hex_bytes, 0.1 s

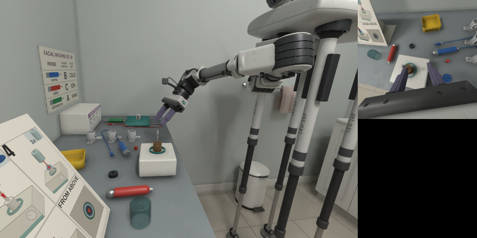R -65 193 667, -56 74 -36, -53 0 85, 50. Base. Camera 367, 1 26 96, 100 -5 0

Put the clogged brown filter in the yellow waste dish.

8747567D08008008008CA800800800
